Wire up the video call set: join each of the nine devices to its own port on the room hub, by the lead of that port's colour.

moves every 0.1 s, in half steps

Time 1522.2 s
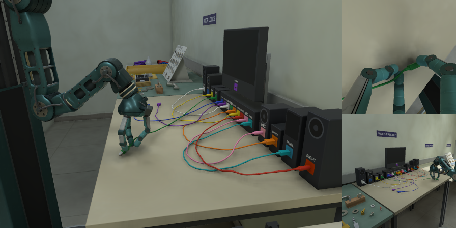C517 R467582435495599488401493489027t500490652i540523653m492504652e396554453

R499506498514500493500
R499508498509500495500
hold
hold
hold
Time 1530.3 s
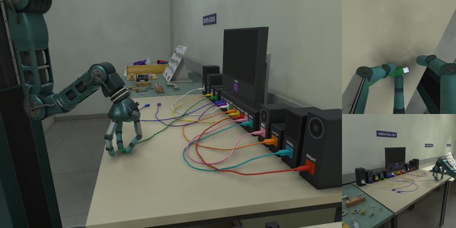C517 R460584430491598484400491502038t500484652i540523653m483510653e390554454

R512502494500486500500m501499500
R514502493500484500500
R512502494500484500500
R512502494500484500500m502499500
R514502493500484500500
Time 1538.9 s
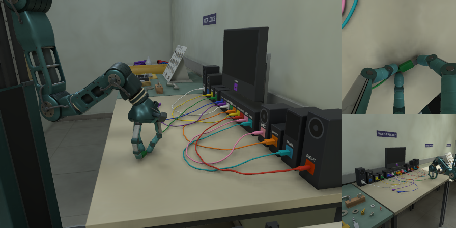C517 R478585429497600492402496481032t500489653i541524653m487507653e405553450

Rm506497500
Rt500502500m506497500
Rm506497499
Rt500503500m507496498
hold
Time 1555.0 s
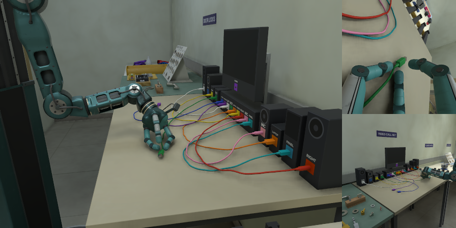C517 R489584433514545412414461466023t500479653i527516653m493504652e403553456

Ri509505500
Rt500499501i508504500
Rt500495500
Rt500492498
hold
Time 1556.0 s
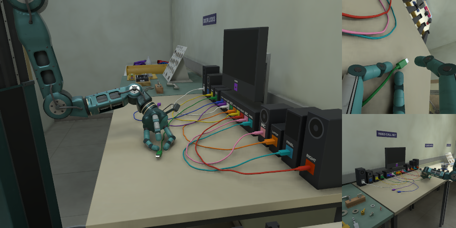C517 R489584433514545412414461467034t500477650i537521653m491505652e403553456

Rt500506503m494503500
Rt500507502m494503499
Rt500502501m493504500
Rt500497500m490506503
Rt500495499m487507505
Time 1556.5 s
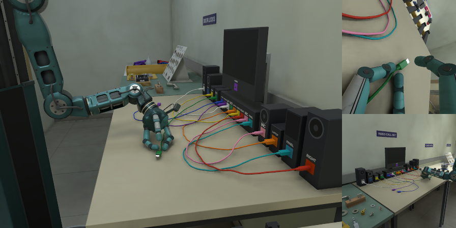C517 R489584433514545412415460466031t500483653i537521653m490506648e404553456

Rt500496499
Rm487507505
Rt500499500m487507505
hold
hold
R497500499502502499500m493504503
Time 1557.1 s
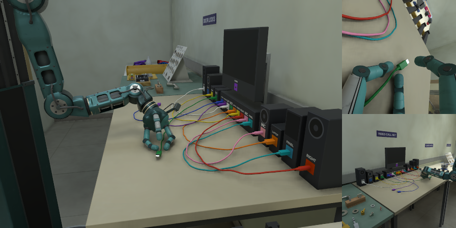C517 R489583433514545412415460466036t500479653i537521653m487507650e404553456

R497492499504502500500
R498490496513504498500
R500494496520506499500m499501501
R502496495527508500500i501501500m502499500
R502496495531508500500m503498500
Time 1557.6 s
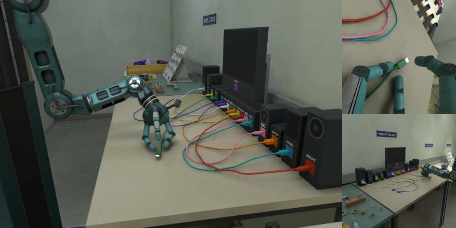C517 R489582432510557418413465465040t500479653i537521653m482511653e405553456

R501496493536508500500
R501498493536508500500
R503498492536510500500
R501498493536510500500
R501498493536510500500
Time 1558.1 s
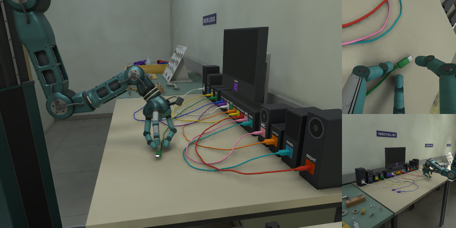C517 R489581431504582443410478462039t500479653i538522653m484509653e408553454

R501498493534508501500
R501498493534508501500
R501498493536510500500
R503498492536510500500
R502500490536508500500
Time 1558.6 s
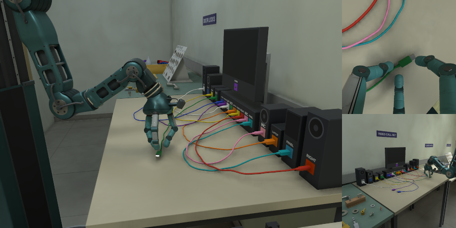C517 R489581430501595468407489464039t500479653i538522653m484509653e413552451

R500500491534508501500
R499500494530508501500
R500500496525506501500
R501502497521506501500
R501506497512504501500
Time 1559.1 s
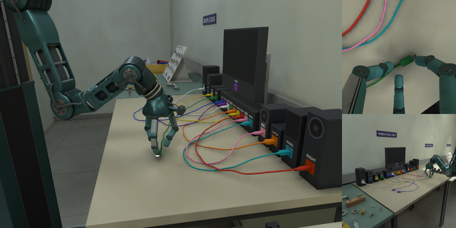C517 R489581429499600495405497469039t500479653i538522653m484509653e416551446

R501510497504502500500
R500508500502500499500
R500506500
hold
hold
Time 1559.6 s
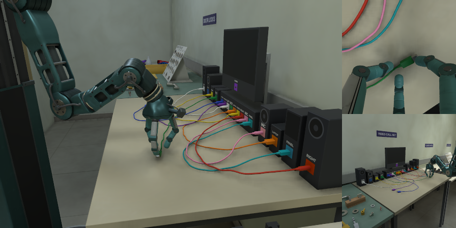C517 R489582429499600496405498469039t500479653i538522653m484509653e416551446

R500506500494502501500
R501510502490504503500
R501512502
R500512500
R500510500
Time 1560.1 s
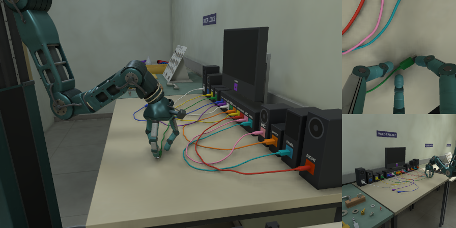C517 R489584429498600492404496471039t500479653i538522653m484509653e416551447

R500510500
R500508500i501500499
R500508500
Ri500500499
Ri500500499m500500499
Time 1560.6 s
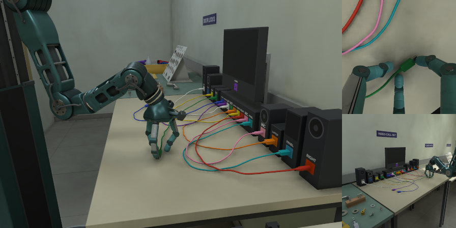C517 R489585429498600491404496471039t500479653i539522652m484509653e415551447

Rt500499500
Ri499500501m500500499
Rt500508500i499499502m506497500
Rt500508501i498499502
Rt500506501i498499502m506497500
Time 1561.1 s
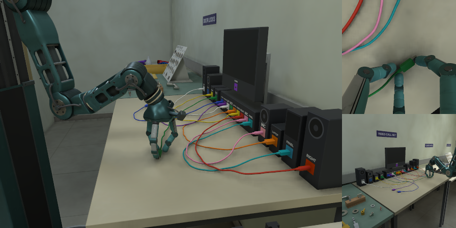C517 R489584429498600491404496471032t500485653i538522653m488507652e415551447

Ri498499502m505497500
R501506502500500500500i498499501m503498500
Ri499499500
Ri499500498m503498499
Ri501500497
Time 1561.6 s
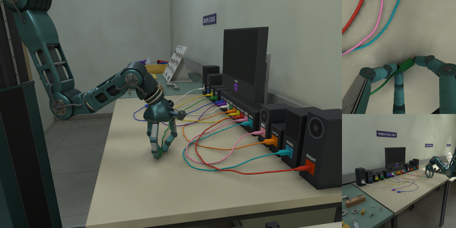C517 R489584429498600490404495471027t500487653i538522653m492504653e415551447

R500506500t500501500i502501497m503498499
hold
Ri500500501m504498499
hold
hold
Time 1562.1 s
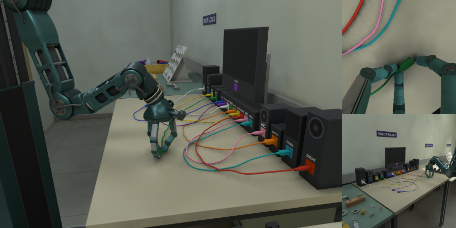C517 R489584429498600491404496471028t500487653i539523652m493504653e415551447

Rm503498498
Rm499500499
R501506502495500503500i499500501m498501500
R499504503487500505500i498499501m497501500
R500504504480500505500i499499501
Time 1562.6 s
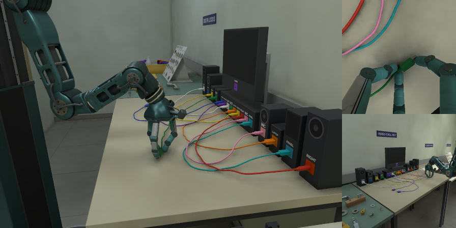C517 R489584429497599485405493471028t500487653i538522653m491505653e415551448

R500504504479500506500m501500499
R499504503484500504500i501500499
hold
R499504498498500501500m502499500
hold
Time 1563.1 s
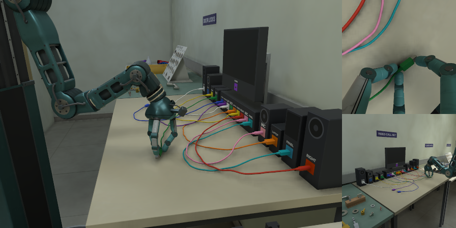C517 R489584430495597476405488472028t500488653i538522652m491505653e415551449

hold
Ri498499500
Ri497498501m503498499
Rm504498498
Ri497498501m505497497
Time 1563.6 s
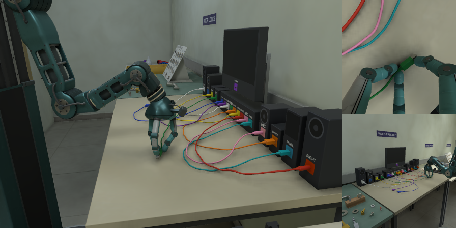C517 R489584430495597476405488472025t500488653i536521653m492504653e415551449

hold
Ri497498501m505497497
hold
Ri497498501m504498498
hold
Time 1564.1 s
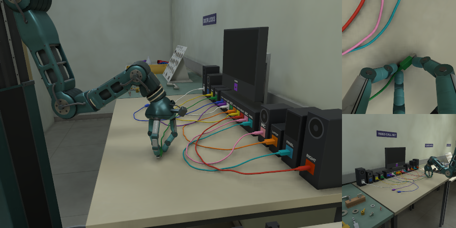C517 R489584430495597476405488472021t500488653i532519654m494504652e415551449

Ri497498501m502499499
hold
hold
Ri497498501m499501501
R500506500498500501500m498501501
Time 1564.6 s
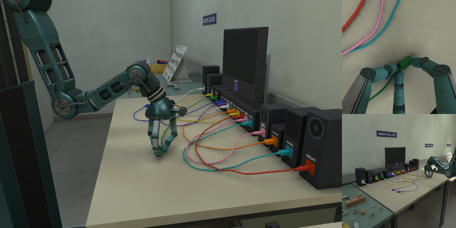C517 R489584429495597476405488472021t500487654i531518656m493504653e415551449

R500506500495498503500
R501506502490494503500t500501500
R501506502485492505500m501500500
R499506503482494509500i499499500
R499506503480494510500
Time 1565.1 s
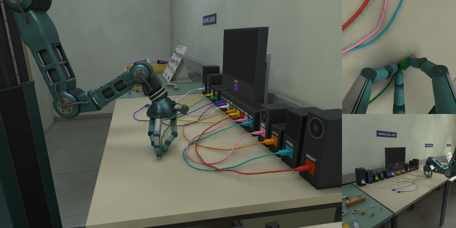C517 R490584430492593464407481470019t500488653i529517656m492505653e416551451

R499506503479494511500
R499506503476496510500
R500506504474498511500m502499498
R500508504471498510500
R501508502473498509500
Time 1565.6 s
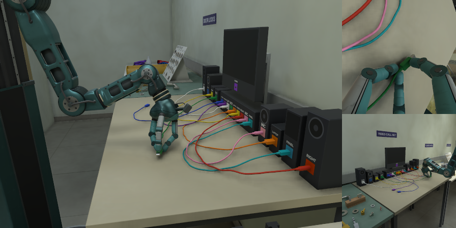C517 R490584430487582444410466473019t500489653i529517656m492505652e418551454

R500506500483500506500m503498498
hold
Rm504498499
hold
Rm503498500
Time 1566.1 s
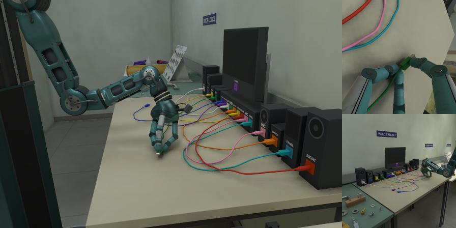C517 R490584430485578440410464475018t500489653i529517656m493504653e419550455

hold
hold
R500506500
hold
R500506500498500501500m500500498
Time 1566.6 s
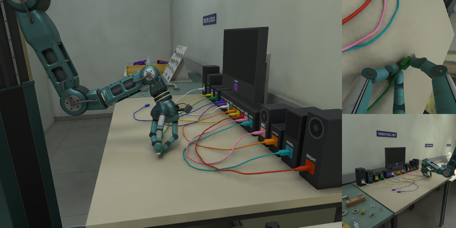C517 R490584430485578440410464475018t500489653i529517656m493504653e419550455

R498506501495500503500m498501499
R498506501490500503500m497502499
R498506501488500504500m499501499
R501506502487500502500m501499500
R501506502486500503500
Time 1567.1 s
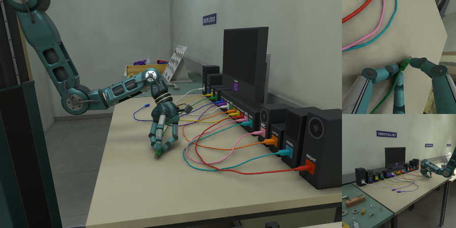C517 R490584430484572432411460478019t500490653i529517656m491505652e420550456

R500506500487500502500
R500504500
Rm502499500
Rm503498500
Rm502499500
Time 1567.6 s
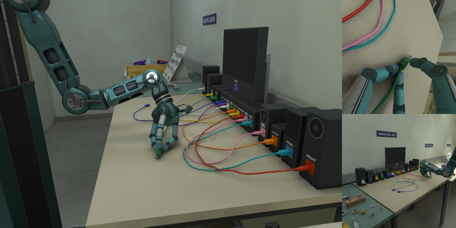C517 R490584430483569429411458480018t500490653i529517656m492505653e420550457

Rm502499499
Rm502499498
R499504498504504494500
R499504498507510483500
R496502497510516475500
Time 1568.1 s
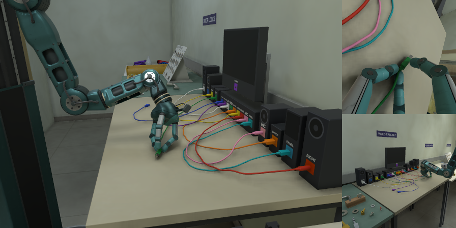C517 R490584430486572432408466483018t500490653i529517656m493504652e418550457

R496502497512518471500
R496502497512516471500t500499501
R497502499512514471500t500502501m501500500
R499502498509512478500
Rt500502500m499500500
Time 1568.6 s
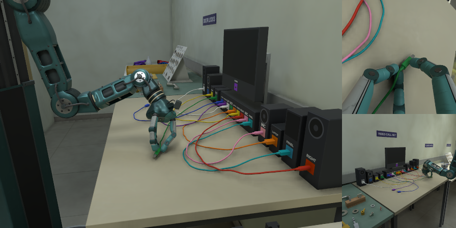C517 R489584430495581441401488493017t500490654i529517656m493504652e411552455

R500502500
R500502500499500498500
hold
R500502500500500500500
hold
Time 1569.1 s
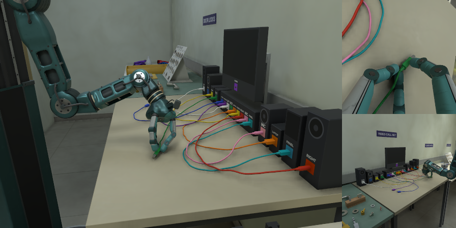C517 R489584430496581441401490494017t500491654i529517656m492504652e411552455

R500502500
Ri494497498
Ri496498501
Ri496498501
Ri496498501
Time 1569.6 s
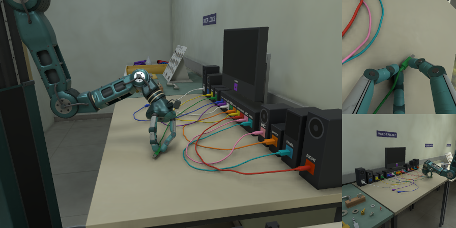C517 R489584430495581441401490494015t500491654i526515657m492504652e411552455

Ri496498501
Ri496497500
hold
hold
Ri498499500
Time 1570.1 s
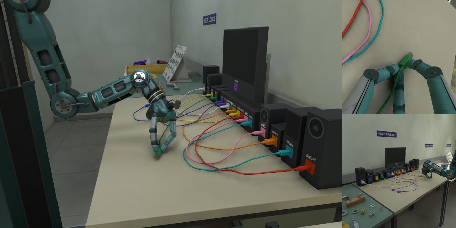C517 R489584430495581441401490494013t500491654i523513657m492504652e411552455

Ri498499500
Ri497498500
hold
hold
R502502499502498513500i497498499
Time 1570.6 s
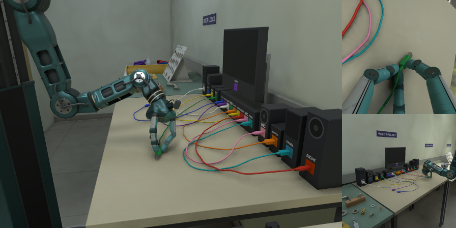C517 R489584430495581441401489493012t500491654i521512658m492504652e411552455

R504502498506496526500
R506502499509494531500i497498500
R506502499508494534500t500501499
R504504500504494534500
R504504500499494534500
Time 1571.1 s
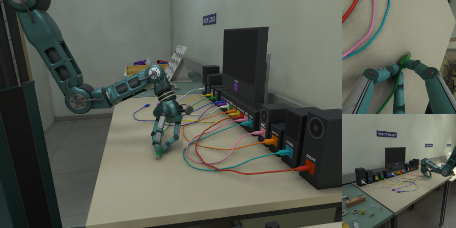C517 R490584430476580445407464488011t500491653i520512658m492504652e423549455

R504504503494494532500
R504504503488494529500
R502504504481494521500
R502504504479494513500i498499500
R501502502488496506500i498499500
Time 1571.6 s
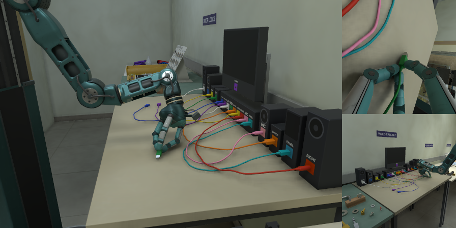C517 R490584431463564433419442490009t500491653i518511658m492505652e432545458

Ri498499500
hold
hold
Ri492495497
hold
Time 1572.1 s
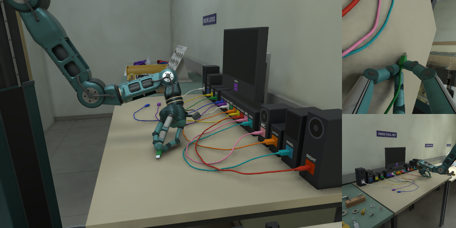C517 R490584430463564433419442490007t500491653i516509658m492505652e433545458

Ri491495497
Ri492495496m502499500
Rm503498500
Ri493496497
Rt500502499i495497498m505497499
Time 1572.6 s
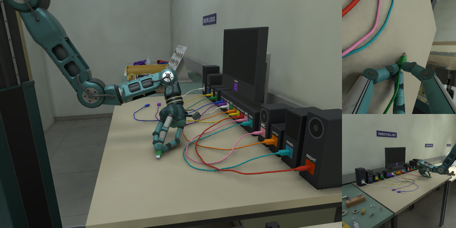C517 R490584430463564433419442490006t500490654i513508656m492505654e433545458

hold
hold
R499504503488492495500m500500498
R497506504477486489500m497501499
R496506504472482485500m496502499
R496504504472482485500m500500498
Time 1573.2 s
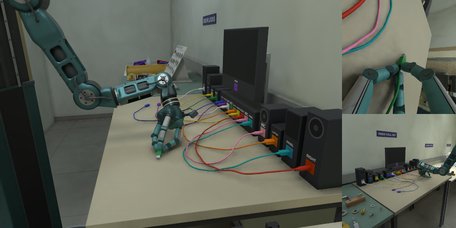C517 R490584431472557422416446491006t500491653i511507656m489506653e427547460

R496504504473484487500m503498499
R497506504474484488500
R498506501483490493500
R498502501494496496500m506496498
Ri499499499m508495497
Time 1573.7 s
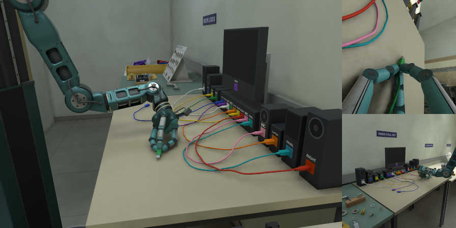C517 R490584431486544411413452490003t500491653i509505655m490506653e420550461

R500502500m509495497
Ri497498498m510494495
Rt500499499i498499498m509495495
Rt500499498i499499498m508496495
Rt500500497m506497496
